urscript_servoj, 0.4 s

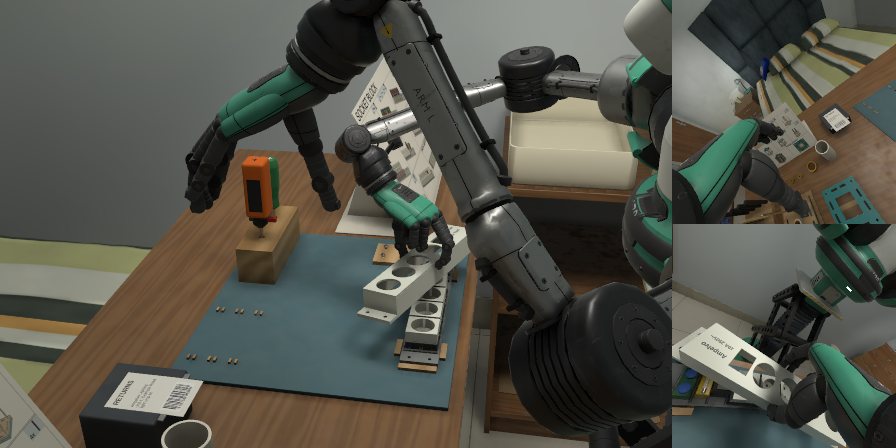R joints 86 48 -95 83 122 -102 -122, 403 -220 115, -10 4 -99, -92 37 11, 54, tips 15 12 125, 24 81 125, 7 81 125, -10 42 56, -22 42 51. L joints 94 56 -43 98 72 -105 31, 497 299 462, 0 0 -100, -100 0 0, 96, tips 15 12 123, 21 -106 124, 4 -106 125, -13 -107 122, -28 -104 102. Torso joints 298. Base. Camera 287 948 775, 20 -87 -45, -98 -20 -3
servoj([1.4997, 0.8314, -1.6582, 1.4449, 2.1311, -1.7817, -2.1364]) # right
rq_move(112) # right
set_thumb([0.015, 0.012, 0.125]) # right
set_index([0.024, 0.081, 0.125]) # right
set_middle([0.007, 0.081, 0.125]) # right
set_ring([-0.010, 0.042, 0.056]) # right
set_little([-0.022, 0.042, 0.051]) # right
servoj([1.6320, 0.9854, -0.7570, 1.7108, 1.2516, -1.8398, 0.5403]) # left
rq_move(0) # left
set_thumb([0.015, 0.012, 0.123]) # left
set_index([0.021, -0.106, 0.124]) # left
set_middle([0.004, -0.106, 0.125]) # left
set_ring([-0.013, -0.107, 0.122]) # left
set_little([-0.028, -0.104, 0.102]) # left
set_torso([0.298])
set_base([0.000, 0.000, 0.0000])

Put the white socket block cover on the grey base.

servoj([1.5183, 0.7402, -1.7103, 1.4393, 2.0366, -1.9082, -2.3552]) # right
rq_move(151) # right
set_thumb([0.018, 0.050, 0.115]) # right
set_index([0.023, 0.062, 0.122]) # right
set_middle([0.006, 0.063, 0.120]) # right
set_ring([-0.011, 0.043, 0.056]) # right
